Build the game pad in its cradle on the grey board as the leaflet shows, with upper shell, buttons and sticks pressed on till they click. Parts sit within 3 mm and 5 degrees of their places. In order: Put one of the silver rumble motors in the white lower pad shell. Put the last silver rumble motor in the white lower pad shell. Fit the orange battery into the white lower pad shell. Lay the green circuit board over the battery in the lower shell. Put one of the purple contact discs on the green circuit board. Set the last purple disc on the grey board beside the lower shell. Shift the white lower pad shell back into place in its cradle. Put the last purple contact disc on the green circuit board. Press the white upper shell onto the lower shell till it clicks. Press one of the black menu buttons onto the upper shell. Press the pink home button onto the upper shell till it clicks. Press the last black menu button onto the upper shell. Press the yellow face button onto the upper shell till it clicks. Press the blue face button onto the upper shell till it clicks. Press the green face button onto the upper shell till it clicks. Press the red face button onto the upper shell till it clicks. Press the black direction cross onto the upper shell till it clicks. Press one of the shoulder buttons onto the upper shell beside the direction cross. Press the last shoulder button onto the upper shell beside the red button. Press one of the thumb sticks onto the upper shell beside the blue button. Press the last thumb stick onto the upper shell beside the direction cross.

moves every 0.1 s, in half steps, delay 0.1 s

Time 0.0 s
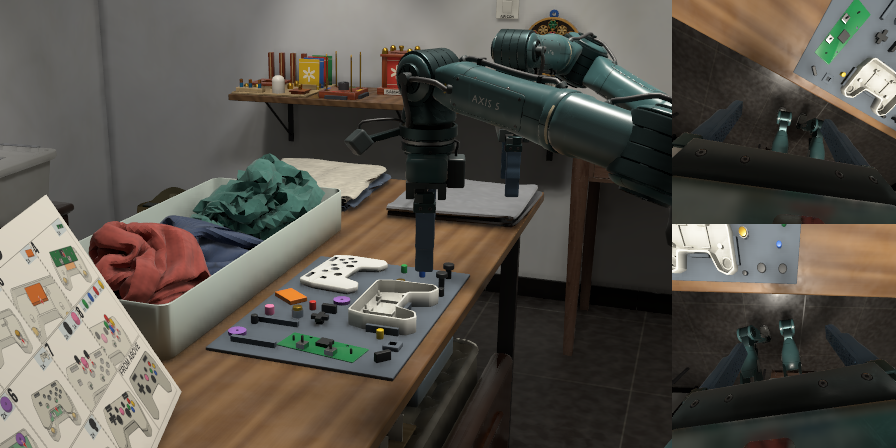C517 R570598613501600500511500599110e611554675 L527594520500600500511500599110e578552467

hold
B504499496
B515495485
B530490471
B544485458
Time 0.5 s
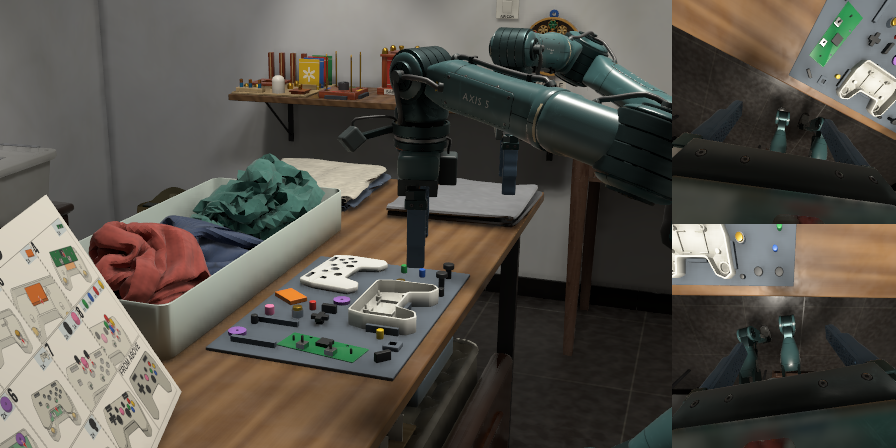C517 R568597617500600501514499599110e611554677 L523594525499600500514500599110e574552469

B553481450
B557479446
B555480447
B548483453
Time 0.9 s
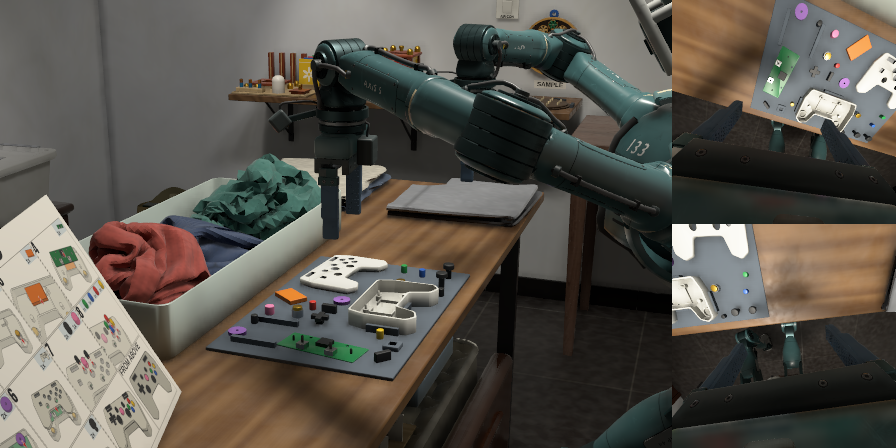C517 R557598641501600500528500596110e608554693 L499594557500600500528500596110e544552492

B537487463
B523492477
hold
hold
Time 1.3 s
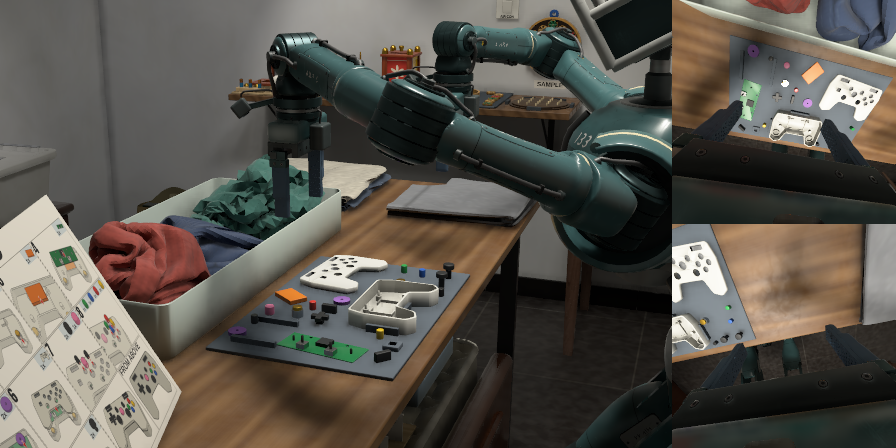C517 R552598657501600500537500593110e608554705 L486594579500600500537500593110e522552513

hold
hold
hold
hold
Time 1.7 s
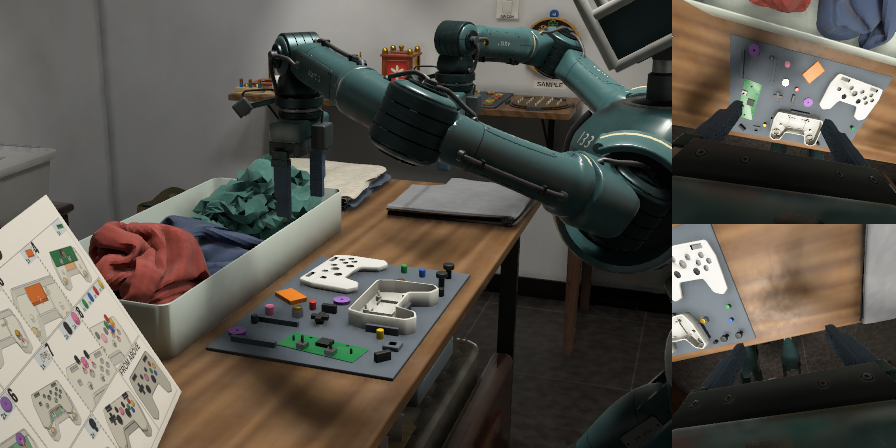C517 R552598656501600500537500593110e608554705 L487594577500600500537500593110e522552513

hold
R500496500 L500496500
R500484500e500484500 L500484500e500484500
R500466500e500466500 L500466500e500466500
R500452500e500454500 L500452500e500454500
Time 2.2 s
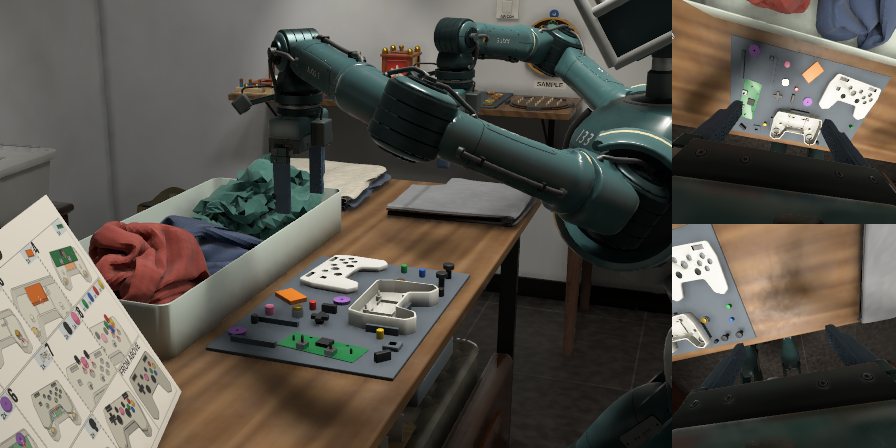C517 R552595656501600500537500593110e608553705 L486592578500600500537500593110e522551513

R500446500e499452498 L500446500e501452502
R500450500e499454498 L500450500e501454502
R500454500e500456500 L500452500e501456502
R500458500e500458500 L500458500e500458500
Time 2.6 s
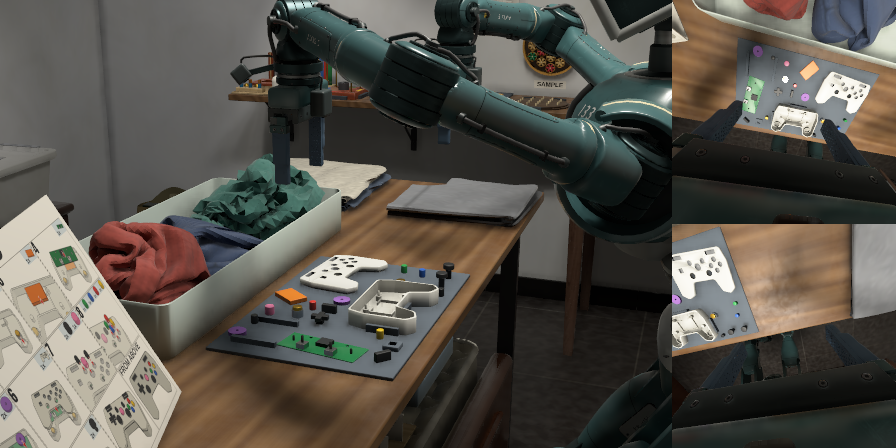C517 R552585656501600500537500593110e608543705 L486581578500600500537500593110e522541513

R500460500e500458500 L500460500e500458500
R500458500e500458500 L500460500e500458500
R500458500e500458500 L500460500e500458500
R500460500e500458500 L500460500e500460500
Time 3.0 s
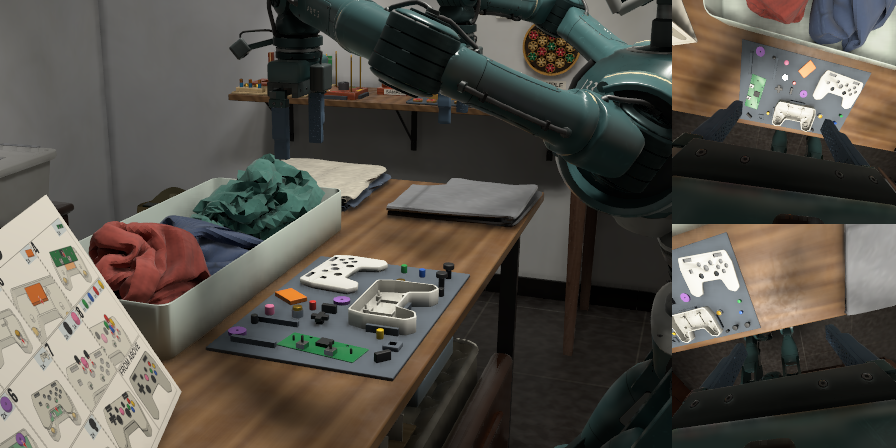C517 R552576656501600500537500593110e608534705 L486572578500600500537500593110e522532513

R500464500e500460500 L500462500e499460498
R500472500e499464503 L500470500e498462496
R500486500e498478501
hold
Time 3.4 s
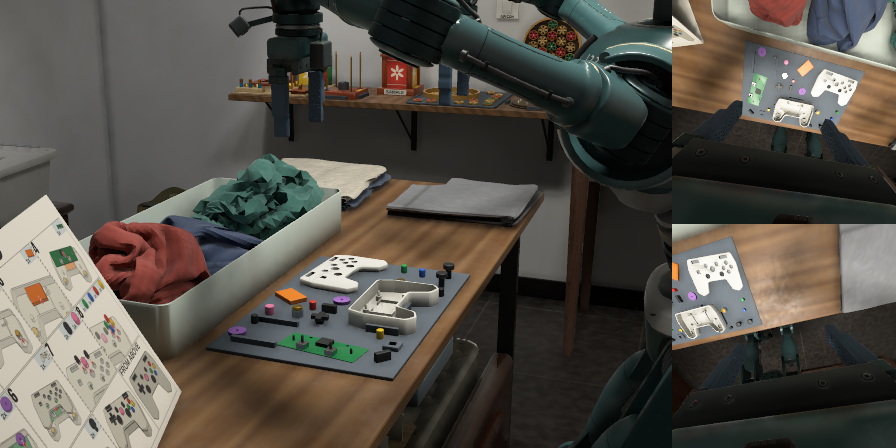C517 R552569656501600500537500593110e608526705 L487565578500600500537500593110e522524513

hold
hold
hold
E501501
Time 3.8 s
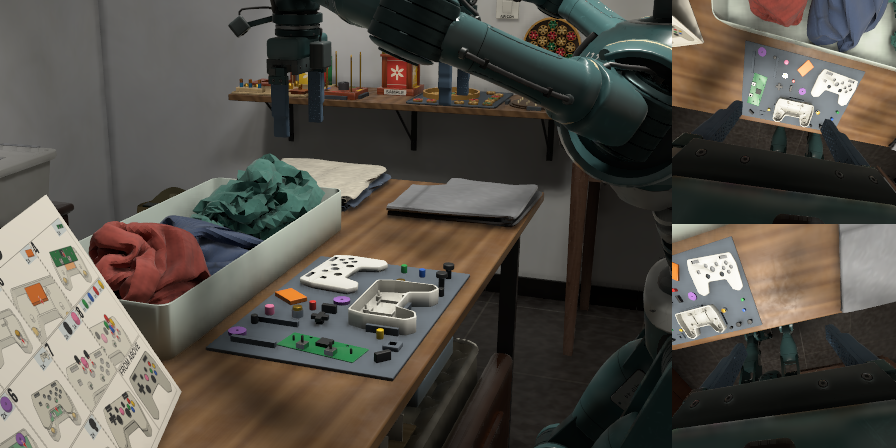C517 R552569656501600500537500593110e608525705 L487565578500600500537500593110e522523513

E515517
E541544
E568573
E581586
E572577
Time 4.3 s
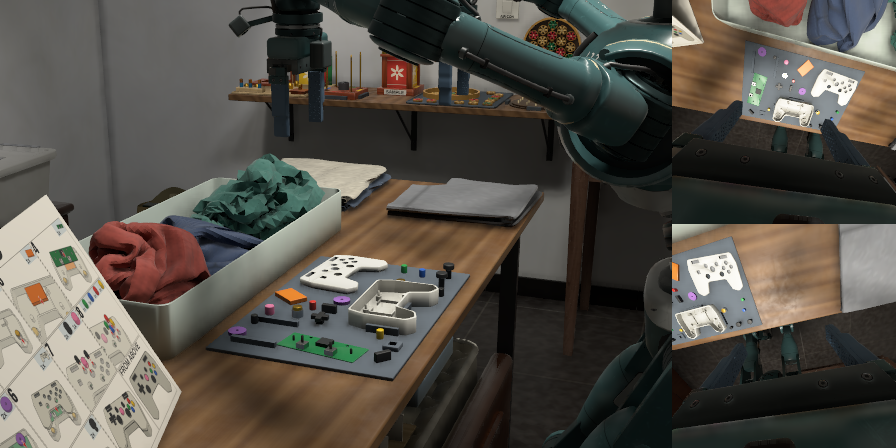C517 R552569656501600500537500593110e608525705 L486565578500600500537500593110e522523513

E546550
hold
hold
hold
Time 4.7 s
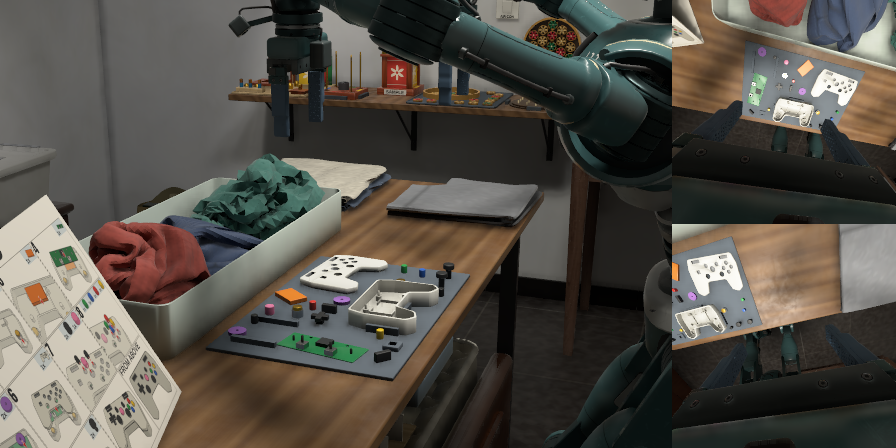C517 R552569656501600500537500593110e608525705 L486565578500600500537500593110e522523513

hold
hold
hold
R508500516 L500524500500500500460
R516500538 L500548500500500500460
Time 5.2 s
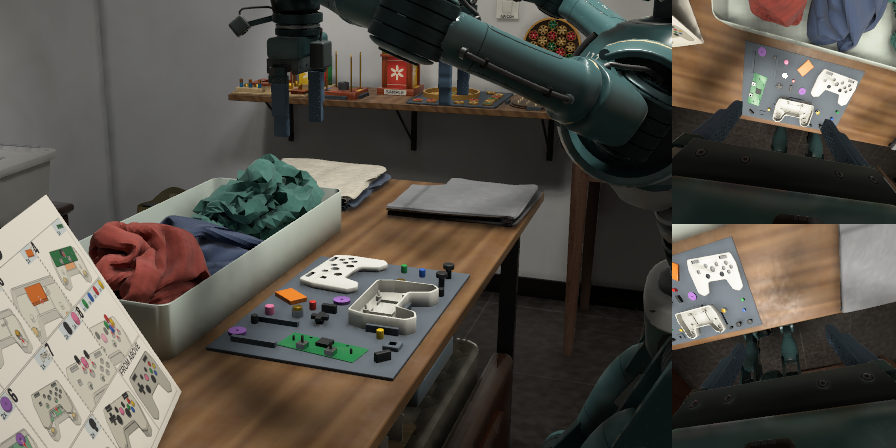C517 R552569656501600500537499593110e608525705 L486565578500600500537500593108e522523513

R527500570 L498570502500500500460
R535500590 L498576502500500500460
R533500582 L498584502500500500460e490530496
R523500554 L498586500500500500460e492528496
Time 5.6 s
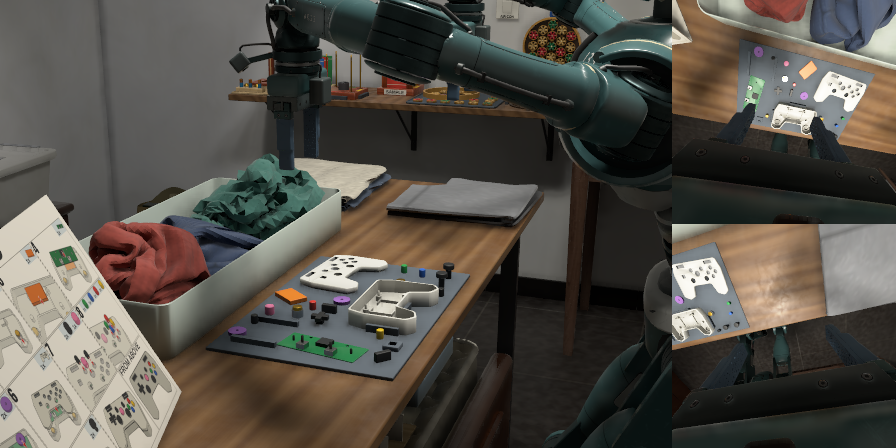C517 R558569671501600500537500593110e618530710 L486580578500600500537500593072e520528511

R510500526 L498588500500500500460e490532500
L496588500500500500464e490536500
L496588502e490536504
L498588502e490536506
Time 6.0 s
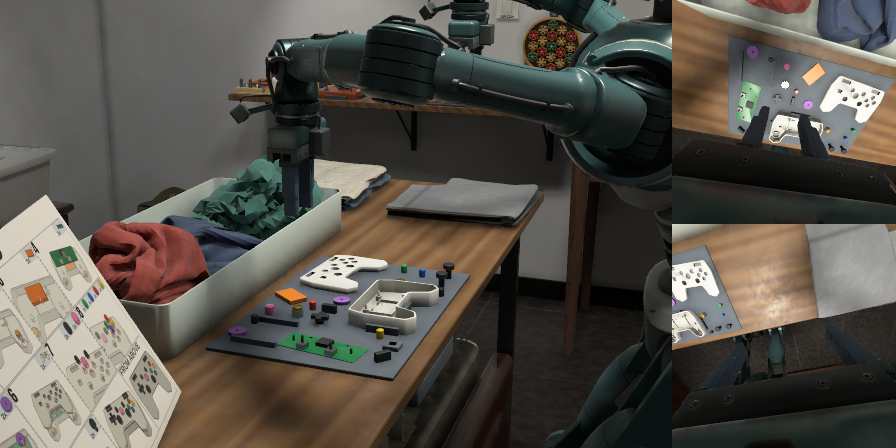C517 R560569676501600500537500593110e624533712 L485598578500600500537500593036e518535511

L498588502e490538508
L498586502e490536512
L498584502e492534512
L498580502500500500500
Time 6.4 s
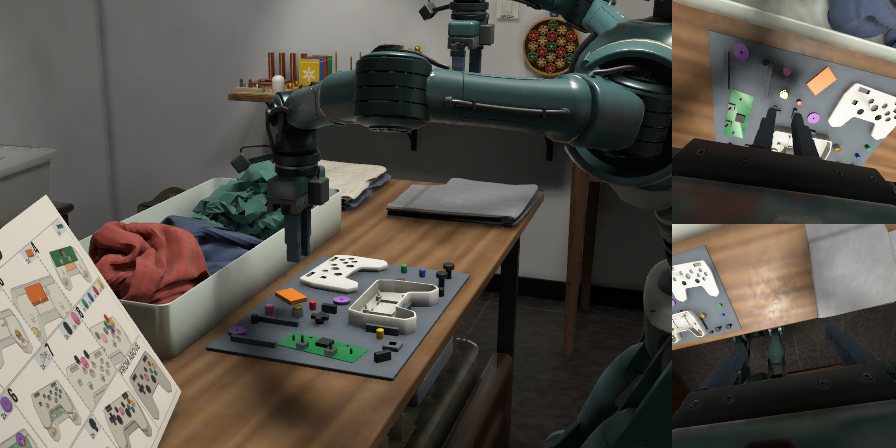C517 R560569676501600500537500593110e624532712 L485617579500600499537501593023e516543513

L498570502
L498560500
L498536500
hold
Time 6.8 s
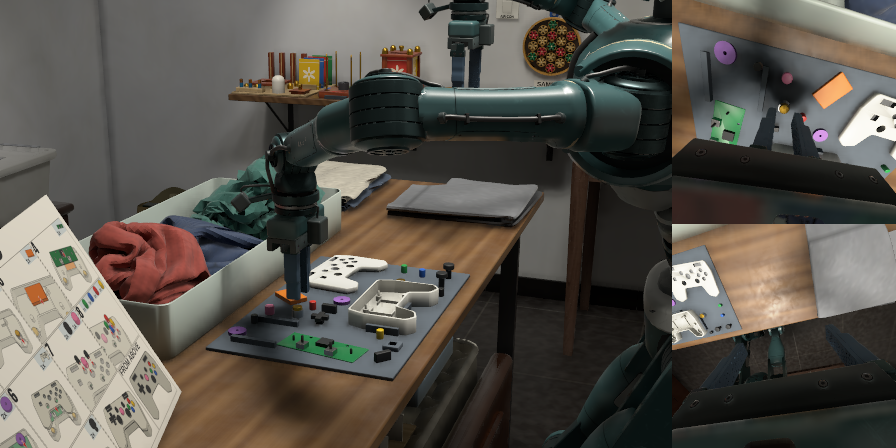C517 R560569676501600500537500593110e624533712 L484631579500600499537501593023e515550516

hold
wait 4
L500498498
hold
hold
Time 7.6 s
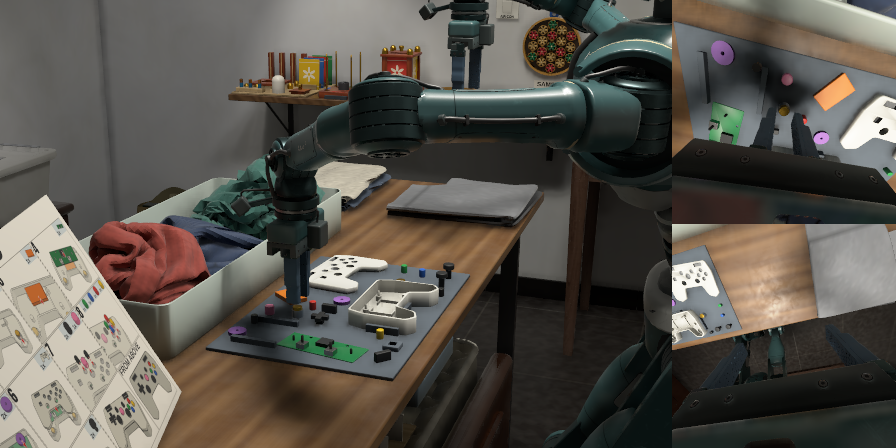C517 R560569676501600500537500593110e624533712 L484631579500600499537501593023e515551516

hold
L500508502
L498516502
L498520502
L498516500
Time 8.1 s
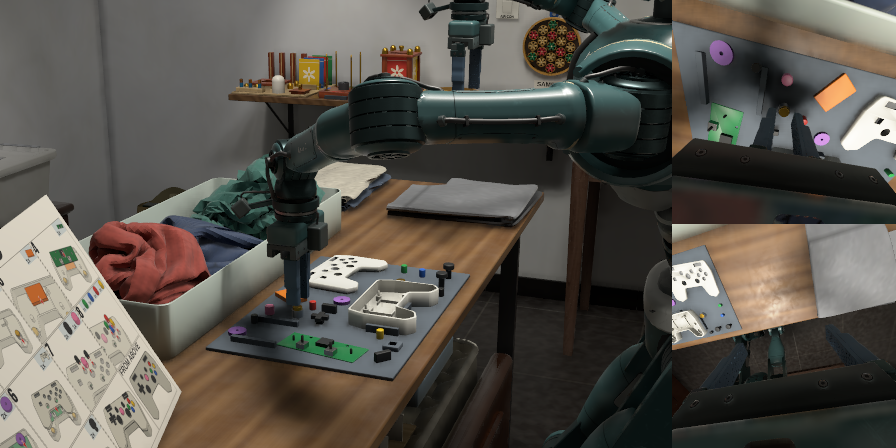C517 R560569676501600500537500593110e624533712 L484633579500600499537501593023e515551516

L500510500
L500506500
hold
hold
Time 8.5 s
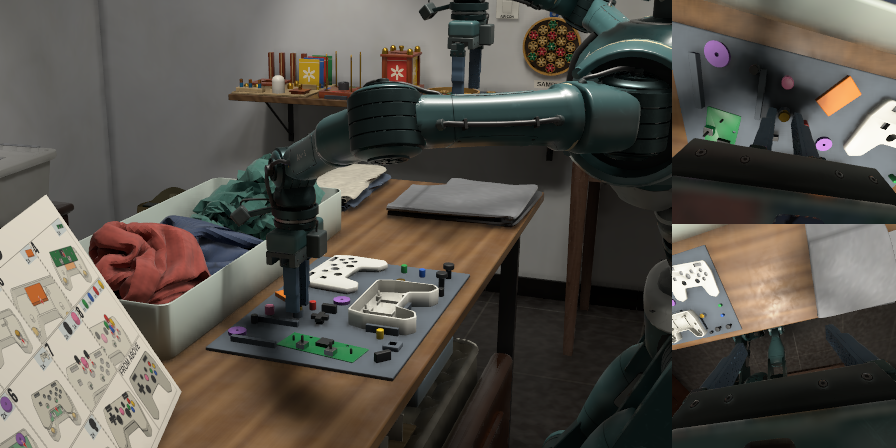C517 R560569676501600500537500593110e624533712 L484635579500600499537501593023e514553517

L500500500500498500477
hold
hold
hold
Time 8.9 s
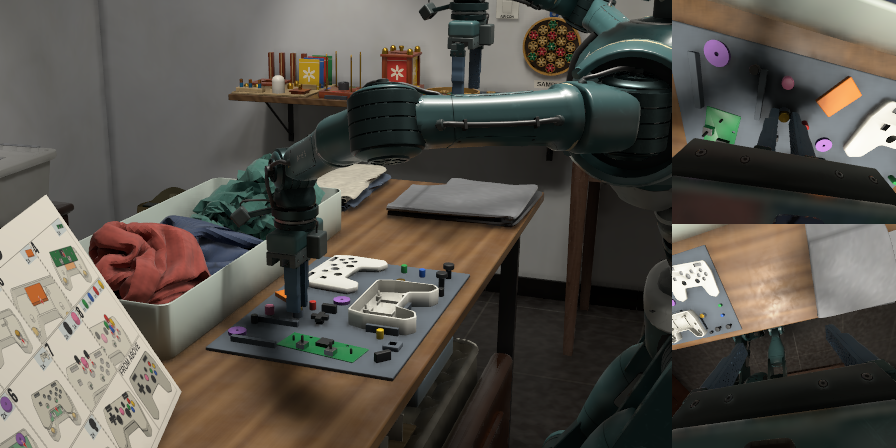C517 R560569676501600500537500593110e624533712 L484635579500600499536501593014e514553517

L500498500
L500486500
L502474500
L520466494e504472486
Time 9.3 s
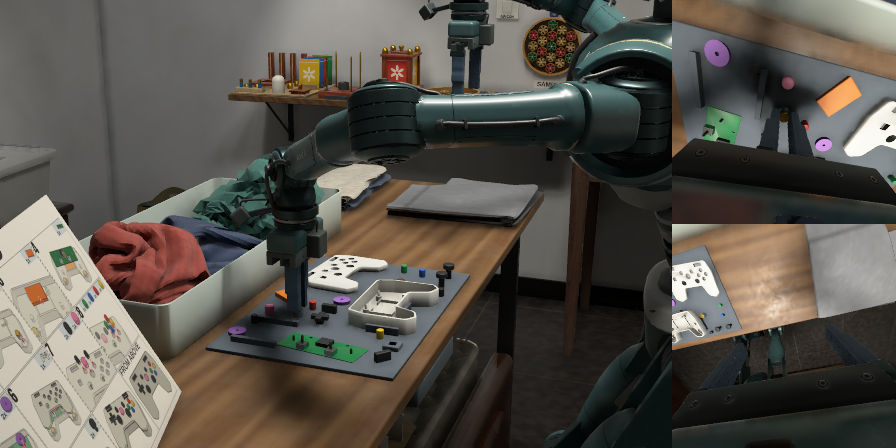C517 R560569676501600500537500593110e624533712 L484634579500600499536501593013e514552516

L540466486e508474472
L568470475e514478454
L588478469500500498500e518484446
L596482467e520482448
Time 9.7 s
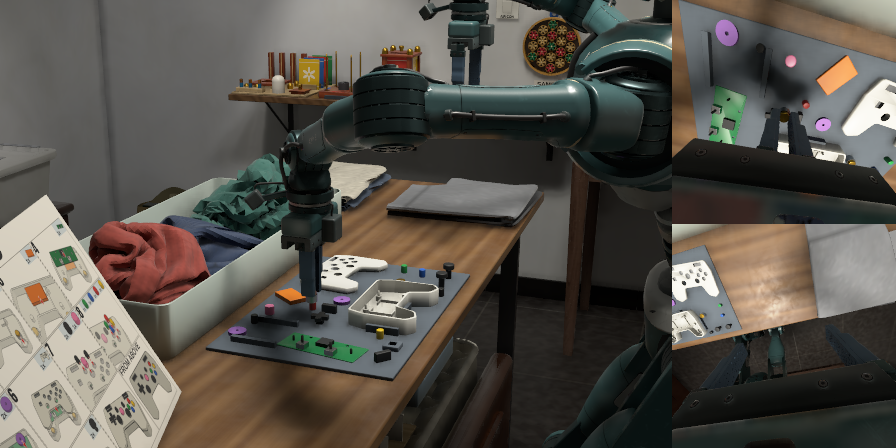C517 R560569676501600500537500593110e624533712 L492628576499600499536501593013e516548510

L596488465
L598498465
L594508467
L576514475
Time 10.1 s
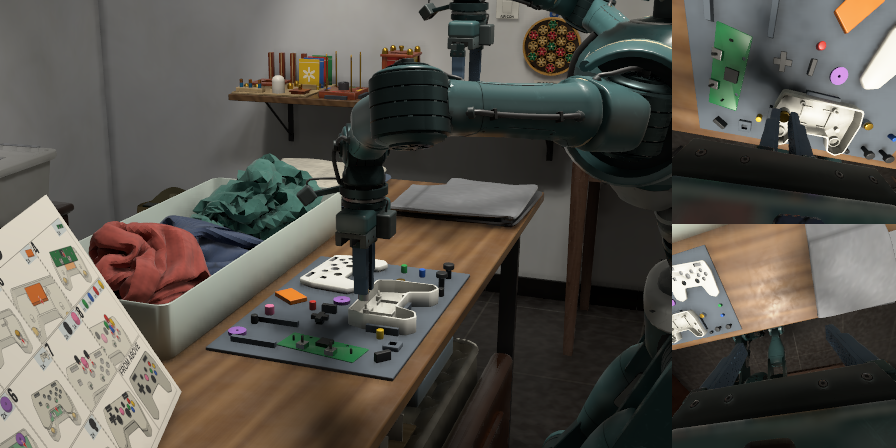C517 R560569676501600500537500593110e624533712 L511625569499600500536500593013e520545500

L550514484
L524510492
L508504498
hold
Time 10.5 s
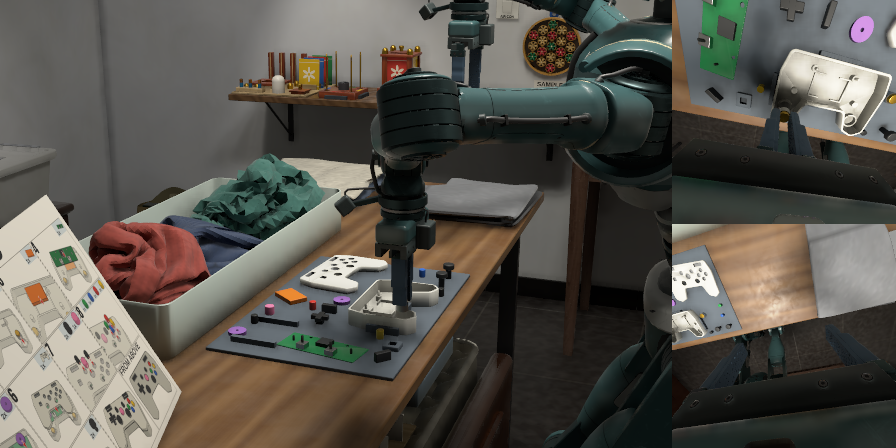C517 R560569676501600500537500593110e624533712 L523628566500600500536501593013e522547496

hold
L498510502e496498508
L498520502500502498500
L498522500
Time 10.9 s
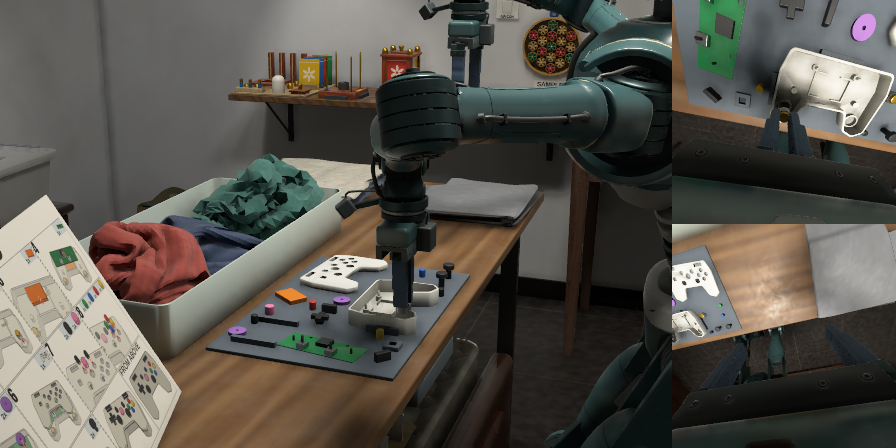C517 R560569676501600500537500593110e624532712 L523629566500600500536500593013e522547496

L500516500
L500508500
L500504500
hold
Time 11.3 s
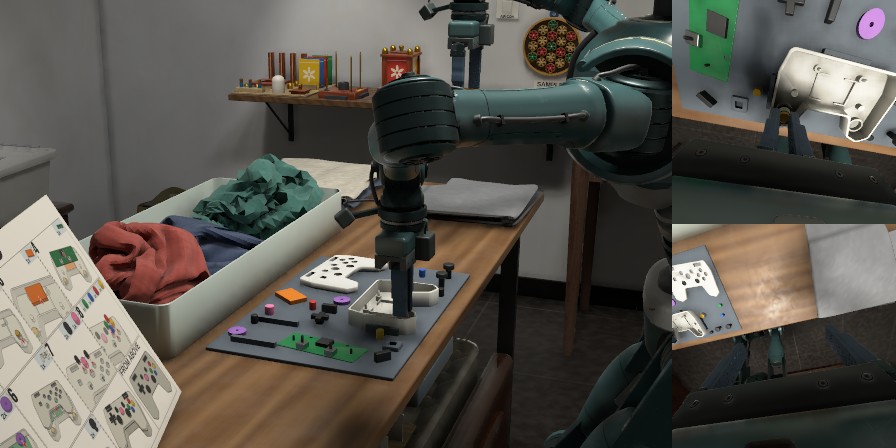C517 R560569676501600500537500593110e624532712 L523632566501600499537500593013e521548497

hold
L500500500
hold
L500500500500500500510
L500500500500500500506
hold
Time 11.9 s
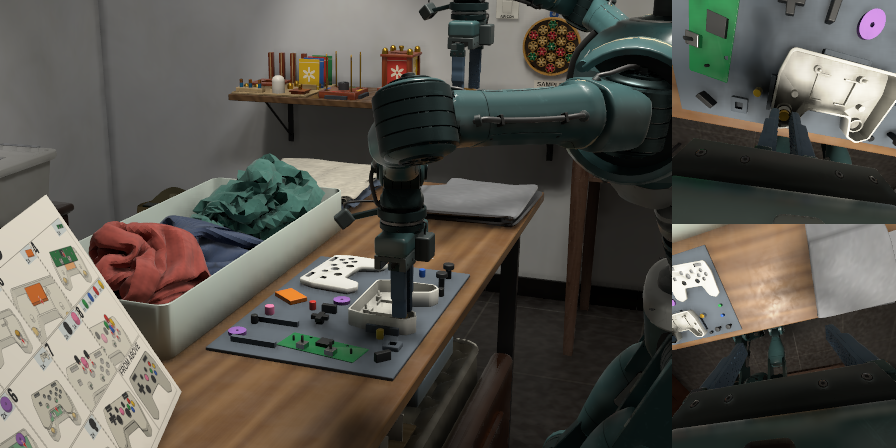C517 R560569676501600500537500593110e624532712 L523632566501600499537500593020e521548497

hold
hold
L500494500
L500488504
L502486520
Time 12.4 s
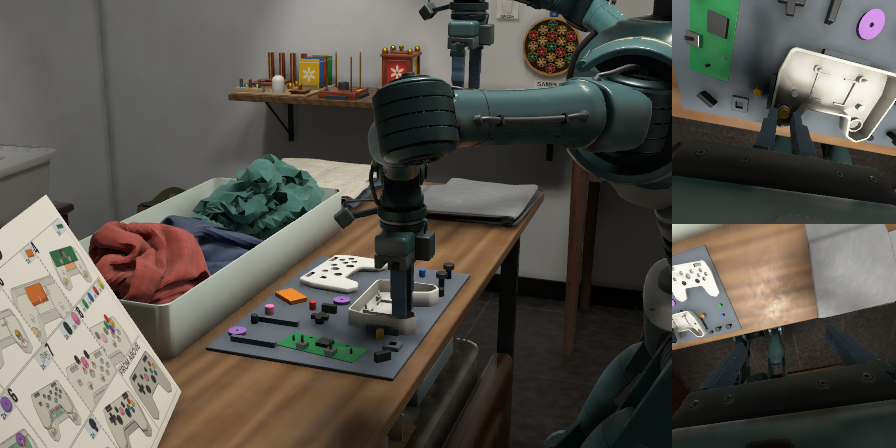C517 R560569676501600500537500593110e624532712 L523631566501600499537500593019e521548497

L502488544
L503492570
L503496592500500502500e469496594
Re502498498 L505500602e471496606
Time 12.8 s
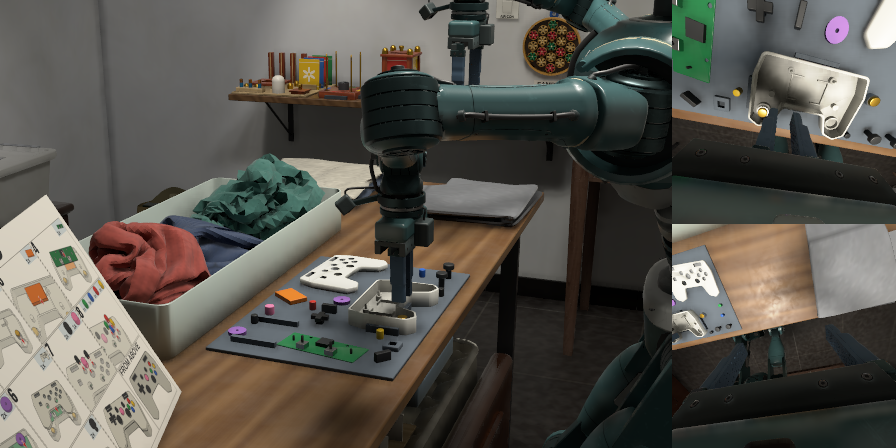C517 R560569676501600500537499593110e624532712 L523629577501600499537500593019e518548505

L505502604e479502608
L505504602e487508606
L507508598
L505504578
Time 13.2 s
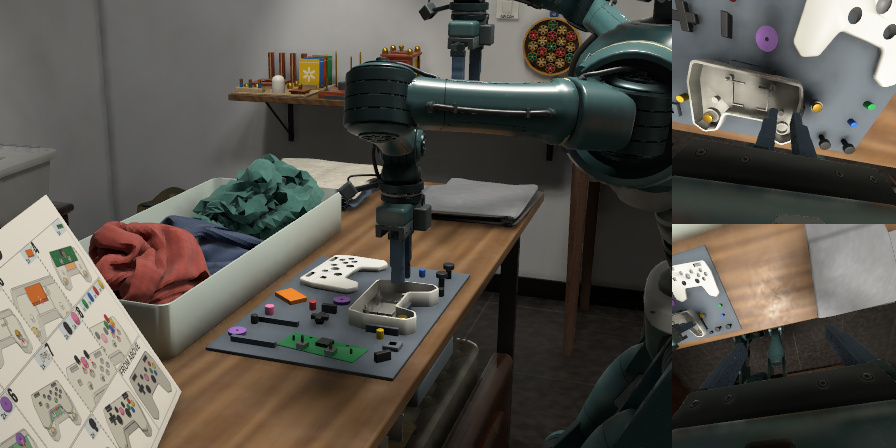C517 R560569676501600500537499593110e624532712 L524630598500600499537501593019e513548527

L502504552500500502500
L500504524
L500502508
hold
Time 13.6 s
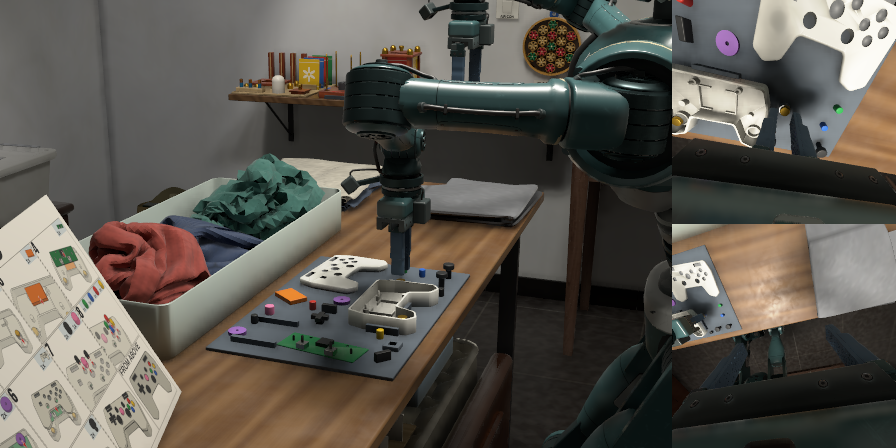C517 R560569676501600500537499593110e624532712 L525631608499600499537501593019e513550539

hold
L500508500
L500518502502500500500
L500522500
L500518500
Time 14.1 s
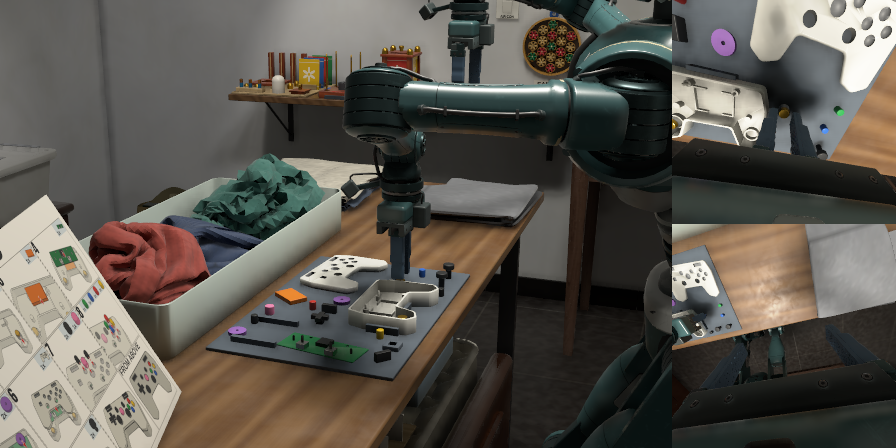C517 R560569676501600500537500593110e624532712 L525633608499600500537500593019e513551539

L500510500
L500506500
hold
L500502500
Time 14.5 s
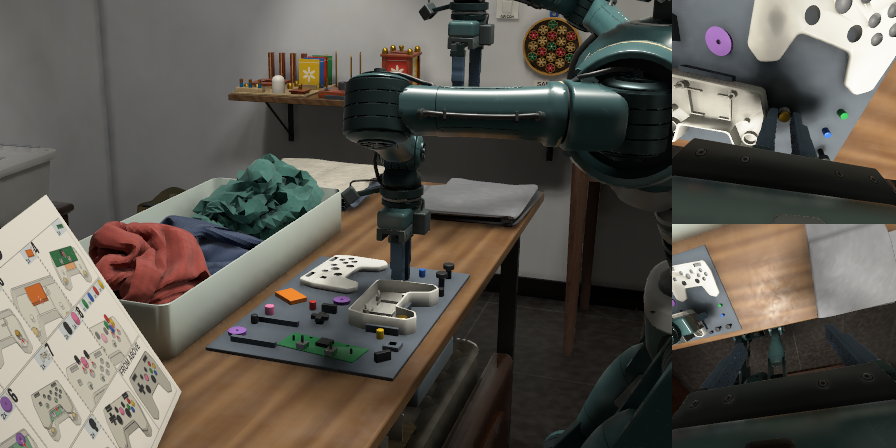C517 R560569676501600500537500593110e624532712 L525635608499600500537500593019e513553539

L500500500500498500481
hold
L500500500500500500500
hold
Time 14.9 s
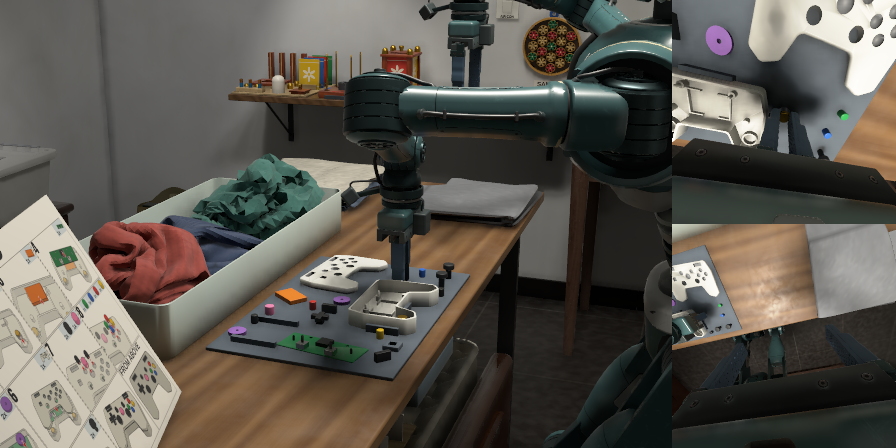C517 R560569676501600500537500593110e624532712 L525635608499600500536500593013e513553539

L500496500
L500476500
L502456498
L508450486500492500500e500468480
L518458468498484500500e500468468
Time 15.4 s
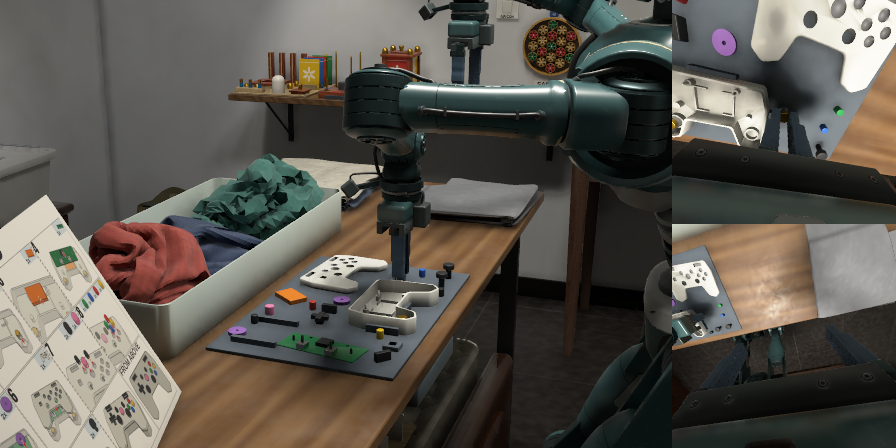C517 R560569676501600500537500593110e624532712 L525631608499600500536500593012e513550538

L530476448500474500500e502474458
L537496436500468500500
L531510444500472498500
L522514462500480498500
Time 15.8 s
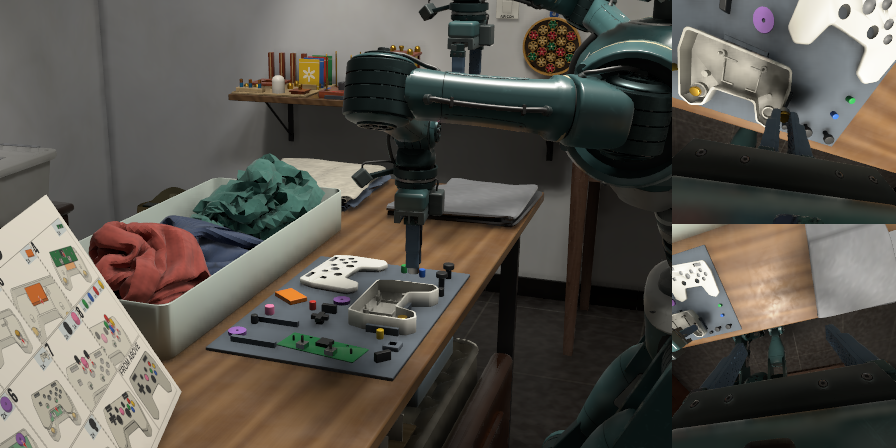C517 R560569676501600500537500593110e624532712 L530625598499600500520500598012e513545530

L512510482498490500500
L504504494498496500500
hold
hold
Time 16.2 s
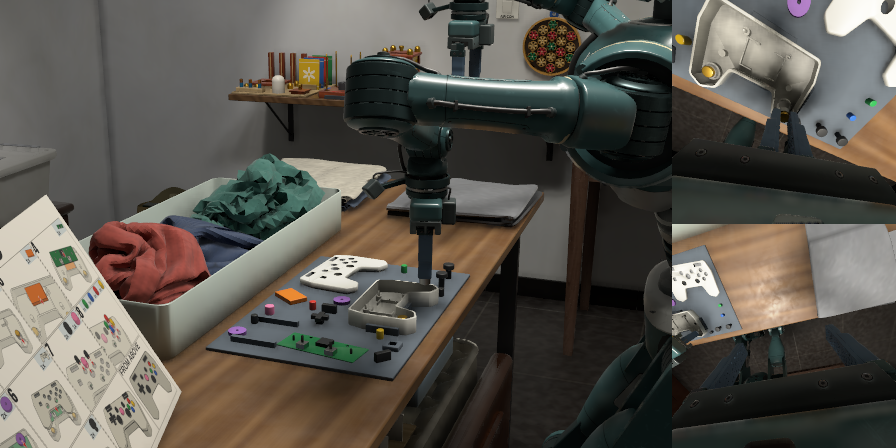C517 R560569676501600500537500593110e624532712 L533627593499600500511500599012e514546526

L500512500
L500524500
L500524500
L500516500
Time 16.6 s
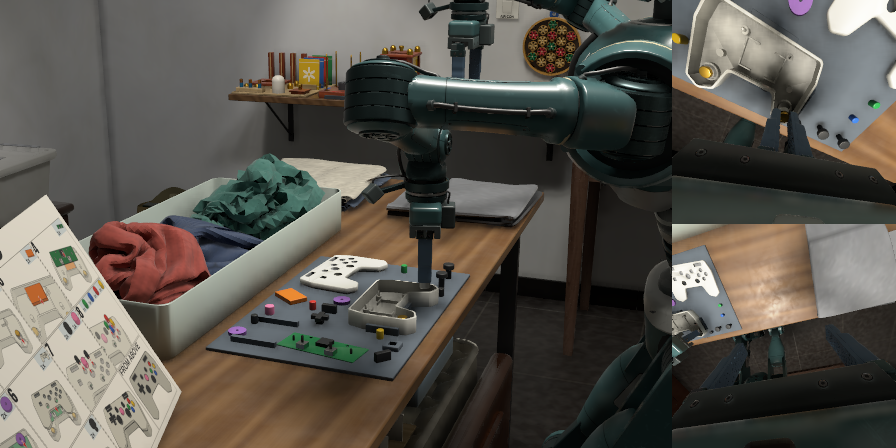C517 R560569676501600500537500593110e624532712 L533630593500600500511500599012e513548527

L500510500
hold
hold
hold
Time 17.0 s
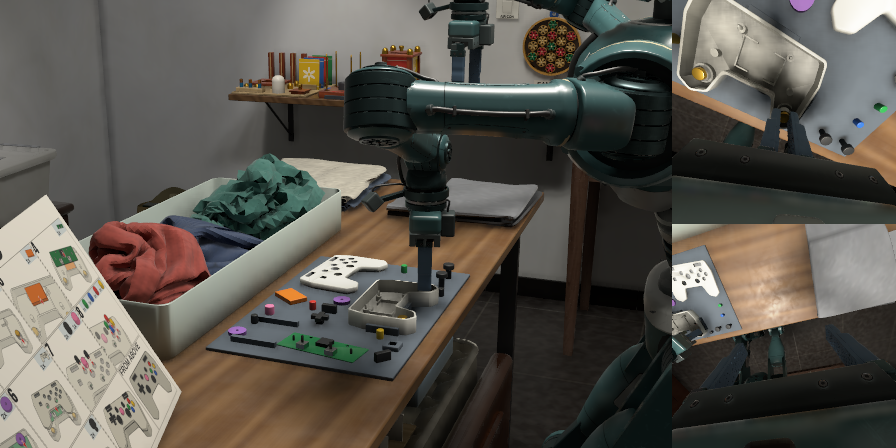C517 R560569676501600500537500593110e624532712 L533632593499600500511500599012e513549527

L500500500500500500510
L500500500500500500507
hold
hold
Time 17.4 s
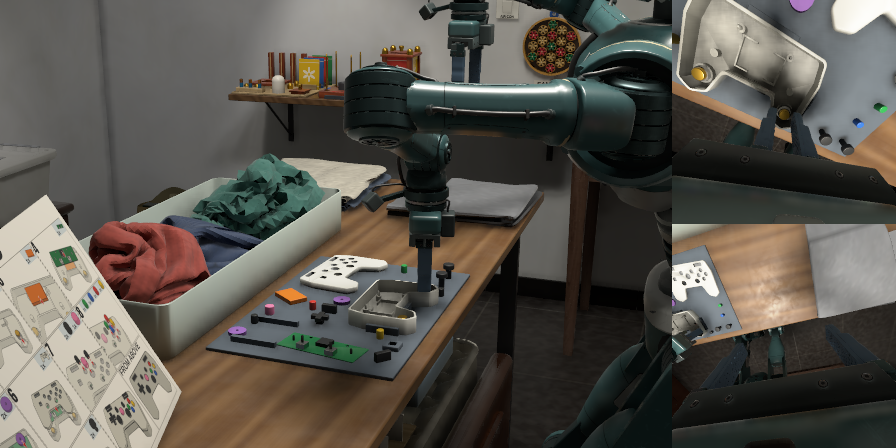C517 R560569676501600500537500593110e624532712 L533632593499600500511500599019e513549527

L500496500
L500490500
L486486502500496500500
L462486504500486500500
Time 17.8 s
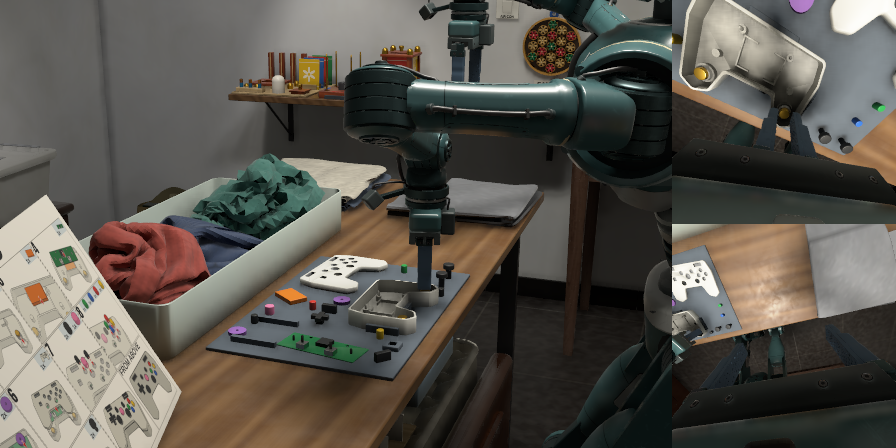C517 R560569676501600500537500593110e624532712 L533631593499600500511500599019e513549527

L426490507500472500540
L394494511500460500500e500500488
L374500511500454500500e500500498
L368504513500452500500e498510514
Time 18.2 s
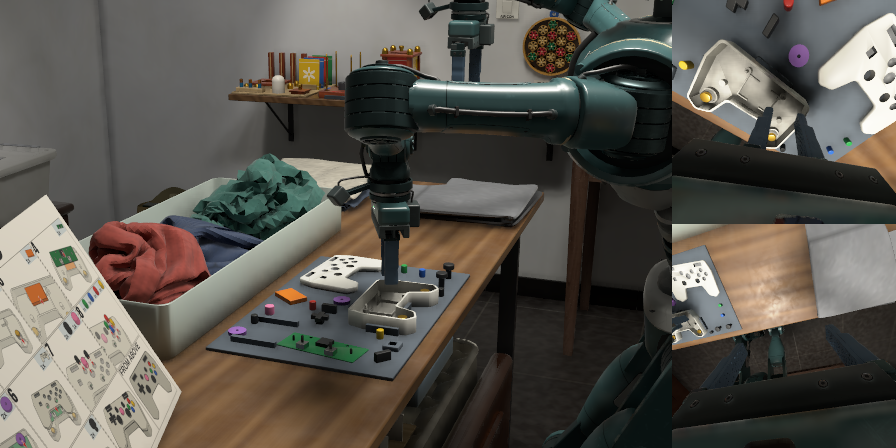C517 R560569676501600500537500593110e624532712 L516629595500600500489500599036e513548525

L368508513500450500500e498514522
L368506513500450502500
L384506511500458502500
L416504509500468502500
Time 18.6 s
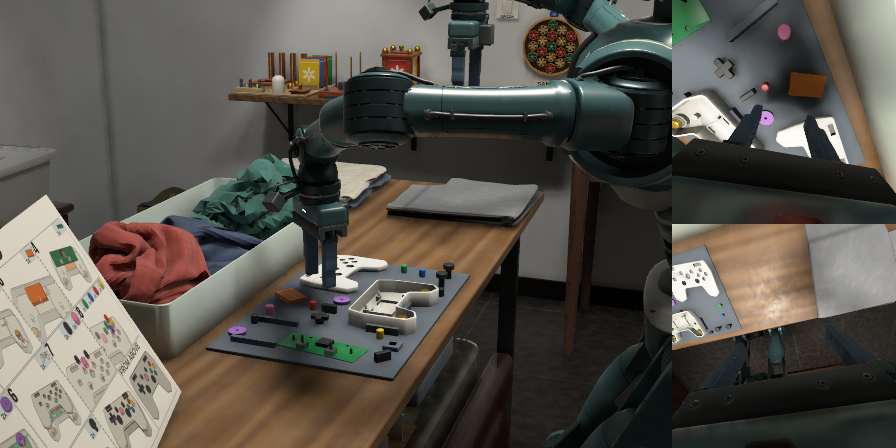C517 R560569676501600500537499593110e624532712 L489630597500600500455501589059e513551529

L450504504500482502500
L480504502500492502500
hold
hold
